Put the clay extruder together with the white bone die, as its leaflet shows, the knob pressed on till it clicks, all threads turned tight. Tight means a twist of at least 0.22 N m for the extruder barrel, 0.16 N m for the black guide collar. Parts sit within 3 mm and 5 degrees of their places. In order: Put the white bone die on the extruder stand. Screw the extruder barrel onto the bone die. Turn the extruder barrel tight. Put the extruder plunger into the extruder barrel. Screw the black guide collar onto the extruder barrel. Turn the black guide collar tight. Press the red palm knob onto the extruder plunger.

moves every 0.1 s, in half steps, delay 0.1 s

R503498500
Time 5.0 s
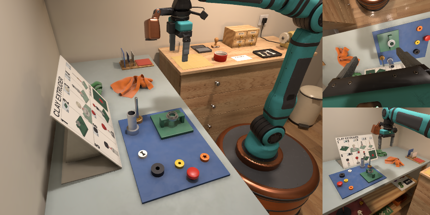C536 R520576441500600500533500406110

R498496491500496500500
R492494479500492500460
R479506456500486500460
R468526434500482500469
R459550418500480500500
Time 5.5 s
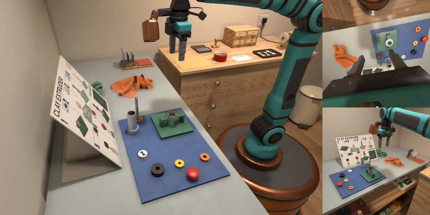C536 R517578434500600500540500408062

R459562411500478500500
R458566409498476501500
R459568411498474501500
R457570412498472501500
R457572412498472501500
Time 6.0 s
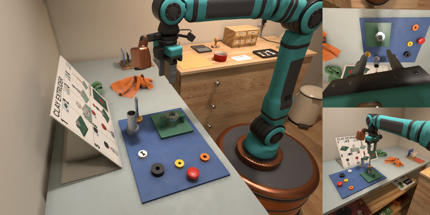C536 R507593414500600500557500418058

R457572412498472501500
R458572414500474500500
R458572414500474500500
R458574414497474500500
R460576415497476500500
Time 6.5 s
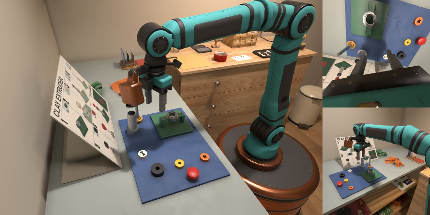C536 R497610394500600501573500432058

R460576415498478501500
R463574420498480501500
R465572426498482501500
R474562445498488501500
R482552466500492500500
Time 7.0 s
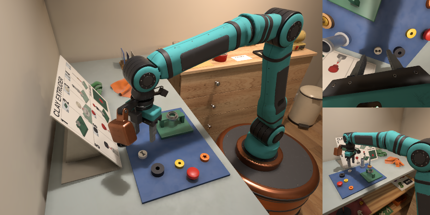C536 R488629375500600500583500444058

R494534485
R498520497
R501508502
R501504502
hold
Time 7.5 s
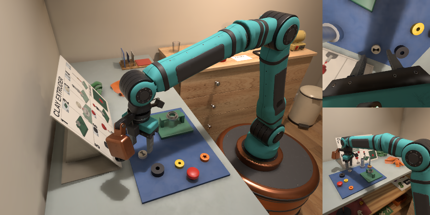C536 R487633374500600500583500445058

hold
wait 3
R502496503
R502494503
R502494503
hold
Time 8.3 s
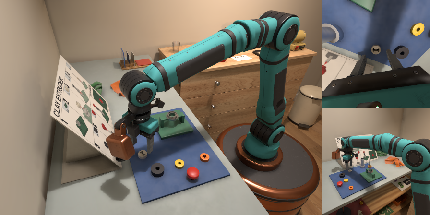C536 R487633374500600500583500445058

hold
R502510503
R504522505
R502538506
R501542504
R502538503
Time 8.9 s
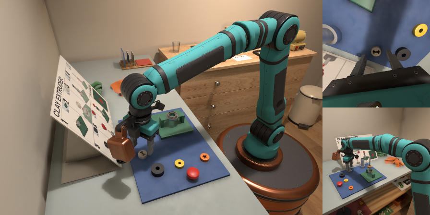C536 R488639375500600500583500445058

R504528502
hold
hold
R501498502
R501498502500500500460
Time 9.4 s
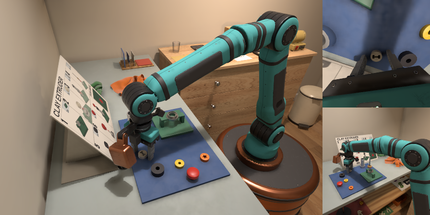C536 R488643375500600500583500445058

R501498502500500500460
R501498502500500500460
R501498502498500501490
R501498502498500501490
R501498502500500500490
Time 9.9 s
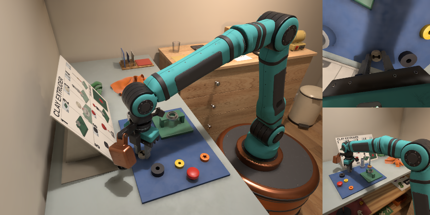C536 R488643375500600500583500445031

hold
hold
hold
hold
R504482505500504500500
R508464511500506500500
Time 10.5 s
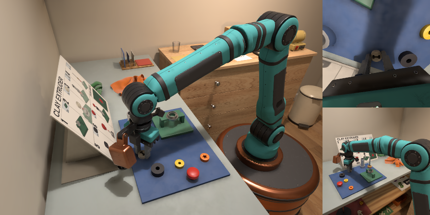C536 R488642375500600500583500444031

R521444532498512501500
R537436553498516501500
R551436572500522500500
R559438583500526500500
R561444589500526500500
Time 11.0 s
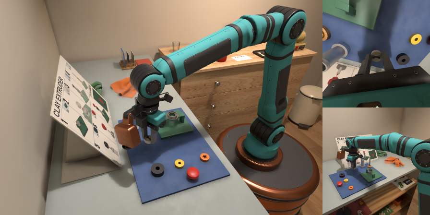C536 R496630387500600499575500433030

R562448591502526499500
R564452592502526499500
R562456591502526499500
R562462586500522500500
R556470578500518500500
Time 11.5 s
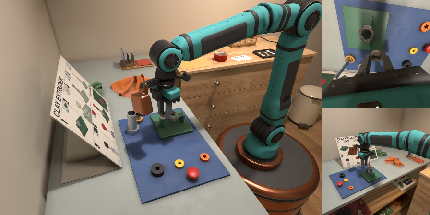C536 R510619407500600499560499420030

R540492557
R525510534
R510518513
R504514505
hold
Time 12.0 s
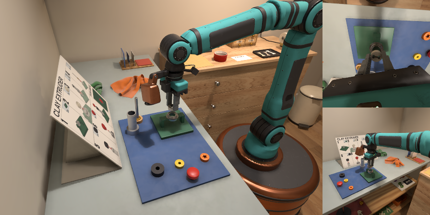C536 R515621415500600500556500417030

R503500500
hold
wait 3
R502498499
hold
hold
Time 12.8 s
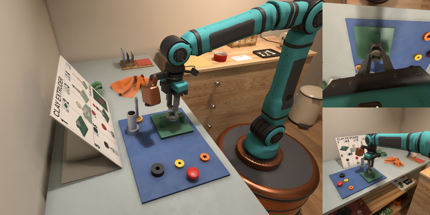C536 R515621415500600500556500417030

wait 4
R504510502
R504522502
R504530502
R504528502
R504520502
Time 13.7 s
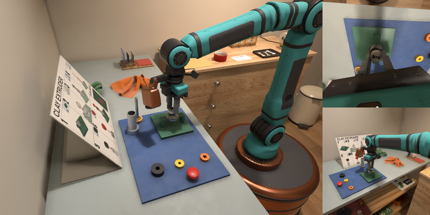C536 R516625415500600500556500417030

R503514500
hold
hold
hold
R501500502500502500521
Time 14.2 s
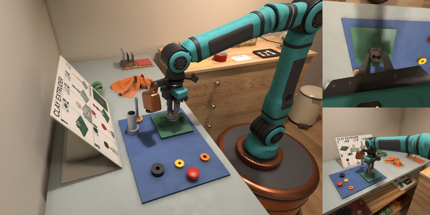C536 R516628415500600500556500417030

hold
hold
hold
R502488499500496500500
R500470500500494500500
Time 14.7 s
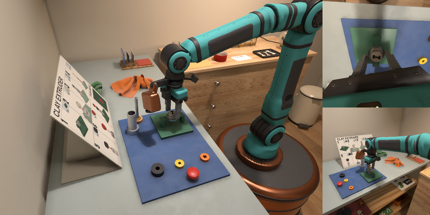C536 R516627415500600500556500417051

R482452496500480500509
R453440490500460500500
R422442483500438500500
R402450478500424500500
R390460477500416500500
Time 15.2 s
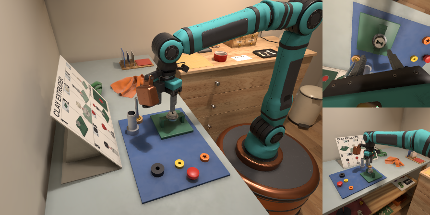C536 R504616412500600500581500441060

R385468476500414500500
R388474476500418500500
R393482477498428501500
R416494480498446501500
R444512489500470500500
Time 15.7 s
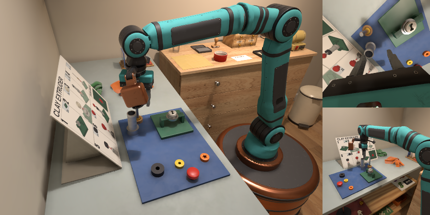C536 R479611407500600500600500497060

R474520495
R492518499
R500510500
hold
hold
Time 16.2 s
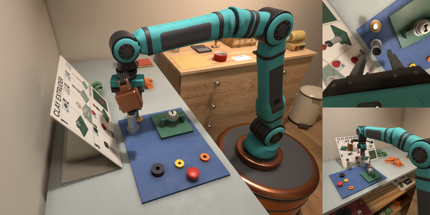C536 R476615406500600500600500502060

hold
R503514500
R504530502
R504550502
R502558503
R501552502
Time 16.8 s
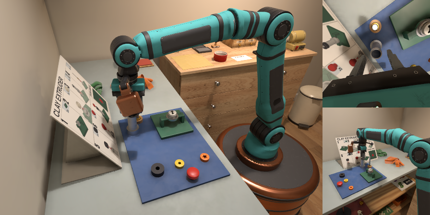C536 R476623406500600500600500502060

R503536500
R503518500
hold
hold
R503496500498500501460
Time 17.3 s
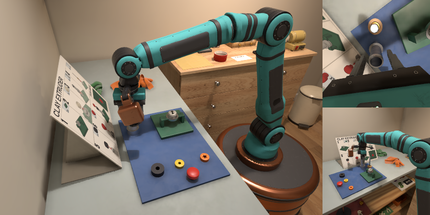C536 R476628406500600500600500502060

R503496500498500501460
R503496500500500500460
R500498500500500500465
hold
hold
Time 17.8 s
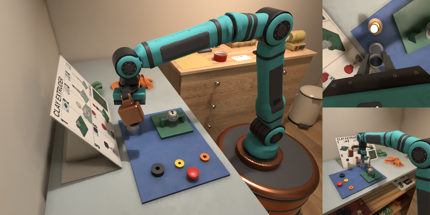C536 R476628406500600500600500502034

hold
R507480502500490500500
R515460504500478500500
R540436507500458500500
R567424513500442500500
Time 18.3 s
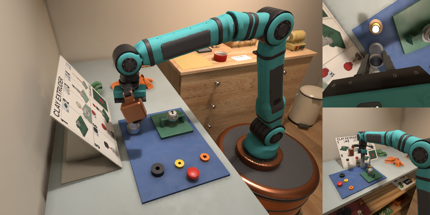C536 R478623407500600500599500514034

R590424518500426500500
R601426522500418500500
R608434524500416500500
R610436523500418500500
R608444522500426497500
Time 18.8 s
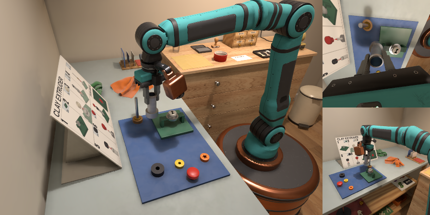C536 R500607412499600499572501569034

R600456520500438497500
R574482515502460499500
R547504510502480499500
R522516503
R508514501
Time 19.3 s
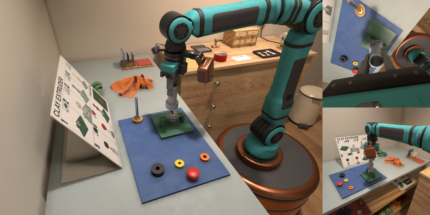C536 R515604415500600500548500588034

hold
hold
R501498502
hold
hold
R503498500
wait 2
R503498500
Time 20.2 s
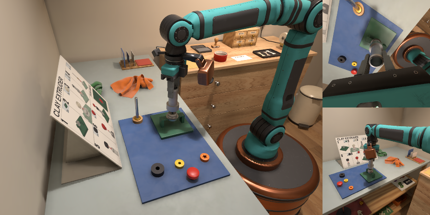C536 R516605415501600500548500588034

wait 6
R501512502
R502528503
R502538503
R503532500
R503524500
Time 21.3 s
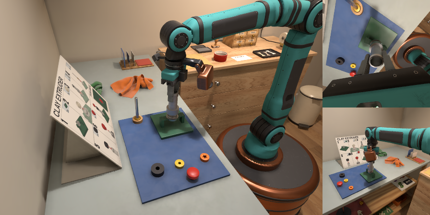C536 R516611415501600500548499588034

R502518499
hold
hold
hold
R501506502
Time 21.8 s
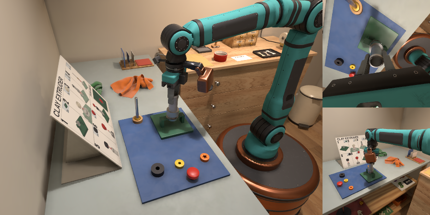C536 R516612415500600500548500588034

R503502500
R501500502
R500500500500500500500
hold
R500502500
R500506500
R502510499
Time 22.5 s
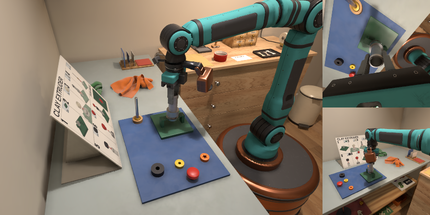C536 R516612415501600500548500588034

hold
R502512499
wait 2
R503506500
R503500500
R500500500
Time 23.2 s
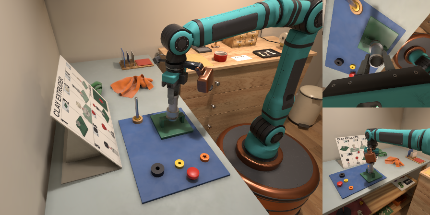C536 R516612415500600500548500588034

hold
R499500498
R500502500
R500506500
R504508502
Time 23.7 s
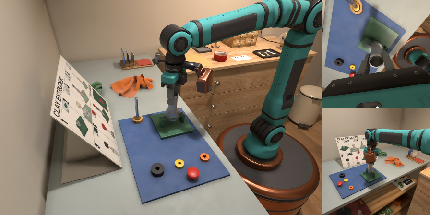C536 R515613415500600500548500588034

hold
hold
hold
R503500500500516500500
R503500500500536500500
R503500500500570500500
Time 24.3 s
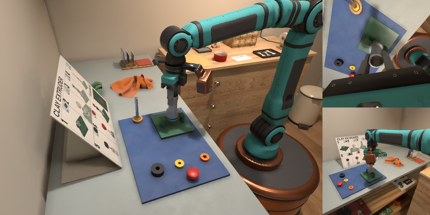C536 R515613415500600500553500585034

R503500500500598500500
R503500500500616500500
R503500500500622500500
R503500500500622500500
R503500500500622500500
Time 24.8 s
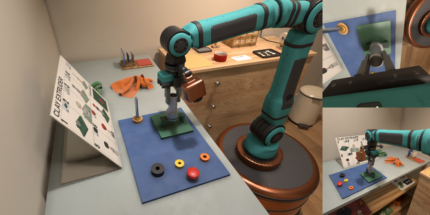C536 R516613415500600500598500521034

R503500500500622500500
R503500500500624500500
R503500500500624500500
R503500500500624500500
R503500500502622499500
